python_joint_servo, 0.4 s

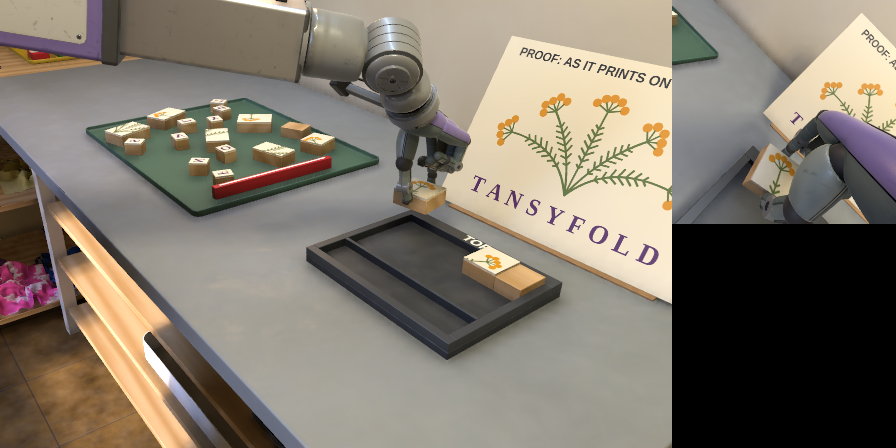R joints 32 80 165 30 -56 -55, 695 -300 82, 0 1 -100, 98 19 0, 23, tips 15 15 122, 15 75 123, 7 32 71, -8 28 65, -17 31 57. Torso joints 710. Base. Camera 99 -868 443, 55 70 -46, 79 -61 2
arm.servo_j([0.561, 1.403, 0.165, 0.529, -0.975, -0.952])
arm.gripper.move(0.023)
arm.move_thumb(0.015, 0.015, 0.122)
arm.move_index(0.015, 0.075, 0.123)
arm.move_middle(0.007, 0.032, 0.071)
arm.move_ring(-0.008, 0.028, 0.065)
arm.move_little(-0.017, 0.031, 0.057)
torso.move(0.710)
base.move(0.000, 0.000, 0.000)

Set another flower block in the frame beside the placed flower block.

arm.servo_j([0.644, 1.397, 0.185, 0.490, -0.927, -0.877])
arm.gripper.move(0.008)
arm.move_thumb(0.016, 0.027, 0.120)
arm.move_index(0.017, 0.062, 0.121)
arm.move_middle(0.007, 0.033, 0.071)
arm.move_ring(-0.008, 0.028, 0.064)
